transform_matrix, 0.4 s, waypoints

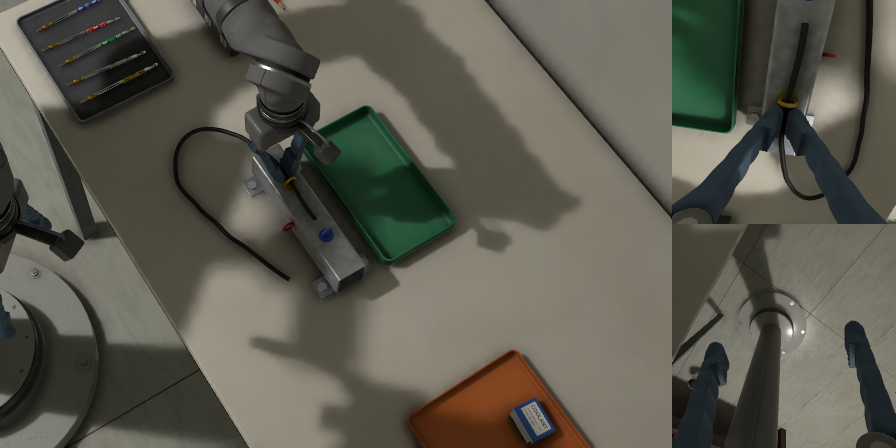R 400 -115 1089, 0 0 -100, 11 -99 0, 124. L 617 238 872, 2 -2 -100, -63 -77 0, 5. Camera 828 -495 2252, -7 43 -90, 96 29 6
right matrix: 0.993 0.114 0.000 0.400 0.114 -0.993 0.000 -0.115 0.000 0.000 -1.000 1.089; gripper: 0.124
left matrix: 0.772 -0.635 0.024 0.617 -0.635 -0.773 -0.019 0.238 0.031 -0.001 -1.000 0.872; gripper: 0.005

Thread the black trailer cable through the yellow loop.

left matrix: 0.773 -0.634 0.026 0.616 -0.634 -0.773 -0.020 0.238 0.032 -0.001 -0.999 0.871; gripper: 0.028
